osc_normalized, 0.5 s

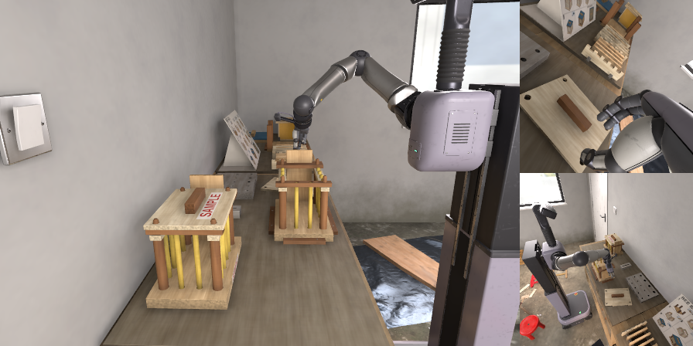R 444 -295 207, 15 -2 -99, -20 -98 -1, 37, tips 12 14 104, 20 63 105, 5 64 105, -8 34 55. Base. Camera 517 960 483, 5 -96 -28, -100 -5 -2

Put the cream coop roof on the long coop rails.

[0.040, -0.475, -0.567, 0.039, 0.180, -0.159, 0.09, 0.000, 0.000, 0.000, 0.000, 0.000, 0.000, 0.000, 0.000, 0.000, 0.000, 0.000, 0.000, 0.000, 0.000, 0.000]
